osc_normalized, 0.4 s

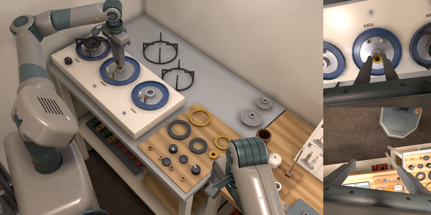R 432 -261 274, 0 0 -100, 0 100 0, 128. L 437 567 117, 0 0 -100, -27 96 0, 31. Base. Camera 108 -522 1135, 28 58 -77, 90 -44 0

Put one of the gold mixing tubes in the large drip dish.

[0.000, 0.000, 0.000, 0.000, 0.000, 0.000, -1.00, -0.007, -0.002, -0.033, 0.000, 0.000, 0.000, 1.00, 0.000, 0.000, 0.000]
